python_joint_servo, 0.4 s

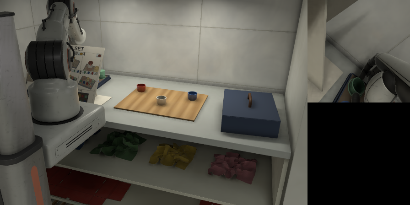R joints -31 66 54 29 64 -113, 631 502 25, 0 3 -100, -18 98 3, 26, tips 24 33 155, 24 97 156, 9 63 91, -14 60 82, -31 58 74. Torso joints 572. Base. Camera -620 -633 580, 84 36 -40, 39 -92 0
arm.servo_j([-0.536, 1.144, 0.944, 0.501, 1.115, -1.968])
arm.gripper.move(0.026)
arm.move_thumb(0.024, 0.033, 0.155)
arm.move_index(0.024, 0.097, 0.156)
arm.move_middle(0.009, 0.063, 0.091)
arm.move_ring(-0.014, 0.060, 0.082)
arm.move_little(-0.031, 0.058, 0.074)
torso.move(0.572)
base.move(0.000, 0.000, 0.000)

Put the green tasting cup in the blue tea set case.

arm.servo_j([-0.537, 1.146, 0.945, 0.504, 1.111, -1.970])
arm.gripper.move(0.028)
arm.move_thumb(0.024, 0.031, 0.154)
arm.move_index(0.024, 0.099, 0.156)
arm.move_middle(0.009, 0.063, 0.092)
arm.move_ring(-0.014, 0.059, 0.082)
arm.move_little(-0.030, 0.058, 0.075)
